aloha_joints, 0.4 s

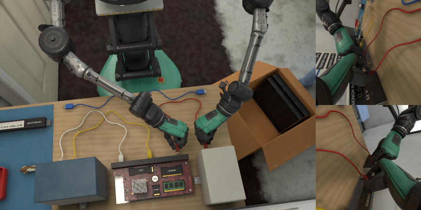R joints 87 9 -89 61 81 -32 -48, 663 113 61, 59 3 -81, 1 100 4, 1, tips 15 34 124, 16 56 126, 7 45 63, -10 43 56, -22 42 51. L joints 93 52 -99 78 128 -33 -99, 658 211 58, 59 -2 -80, -3 100 -5, 1, tips 14 -35 125, 16 -56 126, 7 -45 62, -10 -43 56, -22 -42 51. Torso joints 227. Base. Camera 883 12 1004, -37 5 -93, 13 99 0
[1.617, 0.907, -1.732, 1.358, 2.234, -0.568, -1.721, 0.01, 0.014, -0.035, 0.125, 0.016, -0.056, 0.126, 0.007, -0.045, 0.062, -0.010, -0.043, 0.056, -0.022, -0.042, 0.051, 1.512, 0.160, -1.560, 1.069, 1.406, -0.552, -0.844, 0.01, 0.015, 0.034, 0.124, 0.016, 0.056, 0.126, 0.007, 0.045, 0.063, -0.010, 0.043, 0.056, -0.022, 0.042, 0.051, 0.227, 0.000, 0.000, 0.000]

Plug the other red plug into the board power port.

[1.614, 0.900, -1.728, 1.345, 2.237, -0.573, -1.726, 0.00, 0.016, -0.049, 0.121, 0.019, -0.043, 0.120, 0.007, -0.045, 0.063, -0.010, -0.042, 0.056, -0.021, -0.041, 0.051, 1.508, 0.155, -1.558, 1.057, 1.412, -0.551, -0.856, 0.00, 0.017, 0.049, 0.119, 0.019, 0.041, 0.121, 0.007, 0.045, 0.062, -0.010, 0.043, 0.056, -0.021, 0.041, 0.051, 0.227, 0.000, 0.000, 0.000]
